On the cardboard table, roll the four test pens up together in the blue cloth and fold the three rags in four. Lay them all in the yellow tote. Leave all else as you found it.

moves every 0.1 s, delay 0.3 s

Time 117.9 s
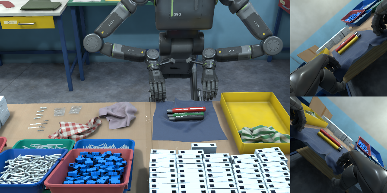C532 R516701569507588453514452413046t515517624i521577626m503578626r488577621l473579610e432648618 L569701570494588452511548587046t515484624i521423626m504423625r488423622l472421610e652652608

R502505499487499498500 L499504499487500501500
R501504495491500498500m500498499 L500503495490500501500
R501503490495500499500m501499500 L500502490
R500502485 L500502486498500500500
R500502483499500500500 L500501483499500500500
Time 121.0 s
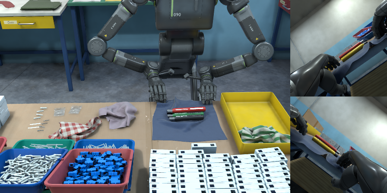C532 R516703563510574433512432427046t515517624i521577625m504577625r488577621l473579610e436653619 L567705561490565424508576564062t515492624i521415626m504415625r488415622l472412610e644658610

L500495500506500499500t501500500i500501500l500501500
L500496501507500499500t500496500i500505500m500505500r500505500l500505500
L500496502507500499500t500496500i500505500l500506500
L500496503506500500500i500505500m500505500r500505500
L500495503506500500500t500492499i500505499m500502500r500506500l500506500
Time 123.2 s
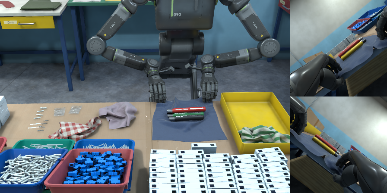C532 R516701564510578438512437423020t515533623i521567626m504568625r487564622l472565610e434651619 L568700563493582443510558581018t515470624i521437625m504436625r488439622l472437609e650653608

R501497499506500501500t500503499m500496499 L500498500503500500500t501494498m500503499r500502500l500502500
R501497498505500501500t500504499i500495499 L501498499503500499500t501495499i500504499l500503500
R500496497506500501500t501505499i500496499m500497500r500499500l500499500 L501498499504500499500i500505498m500503500r500502500
R500496497506500501500t501505499i500496499m500497500r500498500 L500498499504500500500t501495499r500502500l500502500
R500496497506500501500t501505499i500496499m500497500l500498500e499495492 L500497499504500500500t500494498i499506498m500502500r500502500l500502500
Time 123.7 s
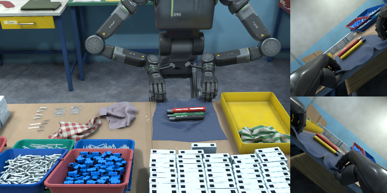C532 R516700564508584446512445417010t516538622i521561625m504563624r488560622l472562610e433650618 L568699564493585447511553584000t516457620i521443624m504441623r488443622l472441609e650652607

R501496498505500501500t500506498i500496499m500497499r500498500 L500497499504500500500i499507498m500502500
R501497499504500501500t500506498i500496499m500497499r500498500l500498500 Lr500502500
Rt500506498i500495499m500497499r500498500l500498500 Lt501494498i500508498l500501500
Rr500498500 Lt501493498m500502500l500502500
Rl500498500 Li500508497r500501500
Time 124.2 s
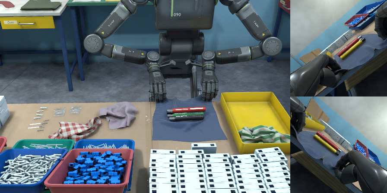C532 R516699564507589454513454412000t516544621i521557624m504558624r488557622l472560610e433648615 L568698564494588453511547587000t516456621i521443625m504444624r488446622l472444609e651651606

Rt501506498i499494498m500499500r500498500 Lt501492497i499509497m500502499r500502500
Lm500502499l500501500
Rm500498500l501499500
Rt501507498i500493498 Lt501492497
Rr500499500 Lt501491497
Rl500499500 Li500510497l500501500
Rt501508497i499492498m500498500r500499500l500498500
Rr500499500 Lm500502500r500501500
Rr500499500 Lt501490496
Rt502509497i500491497m500497499r500498500l500499500 Li499511496l500501500
Lr500501500
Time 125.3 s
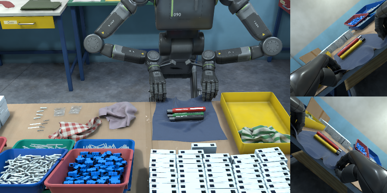C532 R516699564507589454513454412000t515544622i520557625m504555624r488553622l473555610e433648615 L568698564494588453511548587000t516456622i521444626m504447624r488449622l472447609e651651606

hold
Rt501510496l500499500
hold
R500496498501500500500i499491497 L501497499502500499500
R500490496504500501500 L501491497505501499500
R500485493506500501500 L501486495508501499500
R499484491508500501500m501497499r500499500 L501485494510500499500e502489486
R499485490509500502500 L501485493510500498500
R499484489511500502500 L501485491511500498500
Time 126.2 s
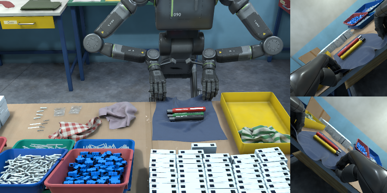C532 R516695562506591460514459410000t515545622i521556625m504555624r488552622l472553610e432646614 L568695563495591460512540591000t516456622i521444626m504448624r488450622l472448609e652649605

R500484489511500502500m500497499 L501485491511500499500
R499484489511500502500 L501484491511500499500
R500486489511500502500t502510496 L501485490511500499500
R500487488512500502500i499491497e502486480 L501487489512500499500
R500488487512500502500e503486479 L501489488512500498500
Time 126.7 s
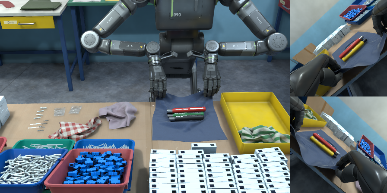C532 R515687558503597478515477404000t515545622i521556625m504554624r488551622l472553610e431641606 L568687559497598478513522597000t516456622i521444626m504448624r488450622l472448609e652644597

R499489485511500502500l500499500 L501489486512500498500
R499490485512500502500 L501490486512500499500
R500490485512500502500 L501490486512500499500e497485484
R500490485512500502500 L501490486512500499500
R500491485511500502500 L501490486511500499500
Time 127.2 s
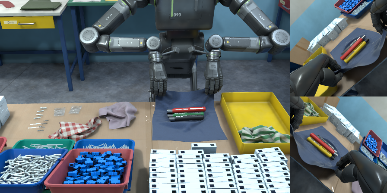C532 R515683552501600496515496401000t515545622i521556625m504554624r488551622l472553610e433635596 L569683554500600497513503599000t516456622i521444626m504448624r488450622l472448609e651637590

R500492484511500502500 L501492485511500499500
R501495484511500502500 L500495485511500498500
R501497483512500502500 L501497484512500498500
R501498483512500502500 L500498484512500499500
R500499483511500502500 L501499484512500499500
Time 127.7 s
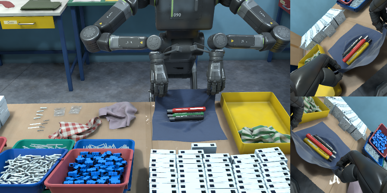C532 R515679544497598519515519403000t515545622i521556626m504554625r488551622l472552610e437631588 L569679546503598519513480597000t516456622i521444626m504448624r488450622l472448609e648631583

R501498483511500502500 L500499484511500499500
R502499483511500502500 L500500485511500499500
R501501484511500502500 L500501485511500499500
R501504485510500502500 L501503486511500499500
R500507486510500502500 L500506486510500498500
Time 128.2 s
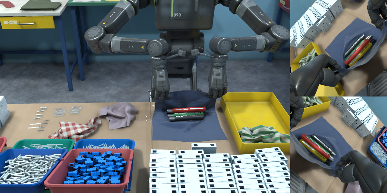C532 R515678536494593537514538408000t515545622i521556626m504554625r488551622l472552610e445629580 L569679539505592538512462592000t516456622i521444626m504448624r488450622l472448609e641629577

R501509487510500502500 L500509487510500498500
R501510487510500502500 L500510487510500499500
R501510487509500502500 L501510487509500499500
R500510487509500502500 L501510487509500499500
R500511489508500502500 L500512489508500499500
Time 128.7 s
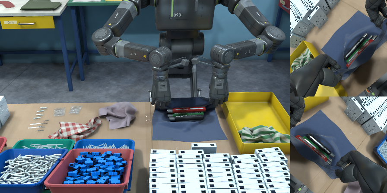C532 R515683528491583556513556418000t515545622i521556626m504554625r488551622l472552610e454628573 L569683531507582556511443582000t516456622i521444626m504448624r488450622l472448609e633628572

R500513491508500501500 L500513491508500499500
R500514492507500501500 L500513492507500499500
R501514492507500501500 L500513492507500499500m500502499
R501510494505500501500 L500510494505500499500
R501504497502500501500 L501505497
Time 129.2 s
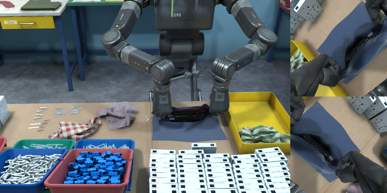C532 R515689523490574567512567427000t515545622i521556626m504555625r488551622l472552610e465629569 L569689527509573567509432573000t516456622i521444626m504447624r488450622l472448609e622629568

hold
R500498501
hold
hold
hold
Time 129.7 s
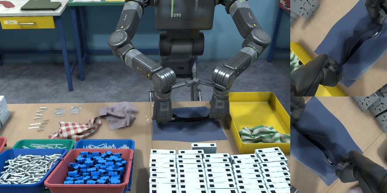C532 R515691522489571570511571430000t515545622i521556626m504555625r488551622l472552610e470629567 L569691525510570571509429570000t516456622i521444626m504448624r488450622l472448609e617629567

L500499501
R500499501
L500499502
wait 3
R500500500 L500500499
R500502498 L501501498
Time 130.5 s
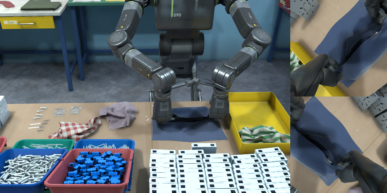C532 R515691522489571570511571430000t515545622i521556626m504555625r488551622l472552610e470629567 L569692525510570570509429570000t516456622i521444626m504448624r488450622l472448609e618629567

R500503497 L501502497
R500503497 L500502497
R500502497 L500502497
R500502497 L500502497
R500502497 L501502497
R500502498 L501502498
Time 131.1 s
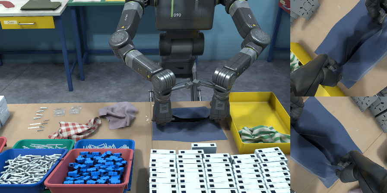C532 R515693520489571570511571430000t515545622i521556626m504555625r488551622l472552610e472629567 L569693523509570571509429570000t516456622i521444626m504448624r488450622l472448609e616629567

R500501499 L501501499
hold
hold
hold
hold
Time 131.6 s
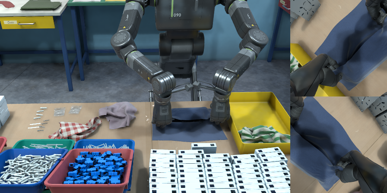C532 R515694519489571570511571430000t515545622i521556626m504555625r488551622l472552610e474629566 L570694522509570571509429570000t516456622i521444626m504448624r488450622l472448609e614629567

hold
R499499502
hold
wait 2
Rt502508497i499492497m500498499r500501500l500501500 Lt500492497i499509497m501500500r500499500l500499500
Rt501499500i500498499m500502500r500506500l500506500 Lt499500500i499503498m500496501r500494500l499494501
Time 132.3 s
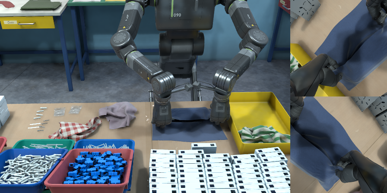C532 R514694519489571570511571430000t515545622i521556626m504555625r488551622l472552610e473629567 L570694522510570570509429570000t516456622i521444626m504448624r488450622l472448609e614629567

Rt500489502i500505500m500507501r500511500l500511500 Lt499510502i500496499m500491501r500492500l500490500
Rt500485503i500507500m500508501r500511500l500509500 Lt499514502i500493500m500490501r500488500l501489500
Rt500486502i500507500r500508500l500507500 Lt499513502i500492501
Rt500493501m500503500l500504500 Lt500507501i500496501l501495500
Rt500498500 Lt500502500i500499500l500498500
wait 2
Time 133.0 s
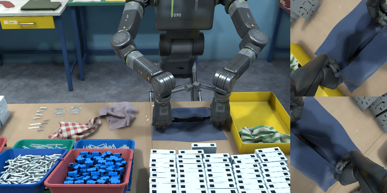C532 R514694519489571570511571430018t515530625i521563625m504562625r488564622l472564610e473629567 L570694522510570570509429570019t515470624i521437626m504437625r488437622l473435609e614629567

Rm500502500
hold
hold
hold
R500498495t500499500i500502500m500504501r500502500l500502500 L501498496t500502500i500498500m500498500r500498500l500498500
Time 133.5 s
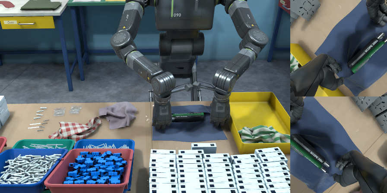C532 R514694519489571570511571430019t515530624i521563625m504563625r488564622l472565610e473629567 L570694522510570570509429570019t515470624i521437626m504437625r488436622l472434609e614629567

R499497489t500498500 L502497490
R499496486m500504501 L502497487
R499496487t500497500i500502500m500504500r500502500l500503500 L503497488t500502500i500497500m500497500r500497500l500497500
R500495490499500500500t500493500i500507500m500509500r500507500l500508500 L503495490499501500500t500504500i500496500m500496500r500495500l500496500
R499492492498500500500t500488500i500513500m500512500r500512500l500513500 L503492492498501500500l500496500
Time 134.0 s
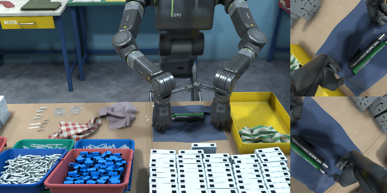C532 R514694515489571570511571430023t515528624i521565625m504566626r487566622l472567610e477628565 L570694518509570571509429570022t515472624i521435626m504435625r488435622l472433609e611627566

R499489495496500499500t500488500i500512500r500512500l500511499 L502489496496501501500
R499486497495500499500e487493500 L503486498494500501500e515494500
R499485499494500499500r500503500 L503484499494501501500e518493500
R500484499494500499500 L503484499494501501500
R499485500495500499500 L502485499495501501500
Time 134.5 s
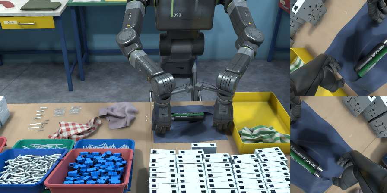C532 R514690511490574567511567427049t514515625i521579625m504579626r487579622l472581609e477625564 L571690514510574567510432573030t515475624i521431626m504431625r488430622l472428609e612625565

R499484499495500499500 L503485499495501501500
R499485499495500499500 L502485499494501501500
R500485500495500499500 L503486499494501501500
R500490500 L502489500
R500496501499500500500
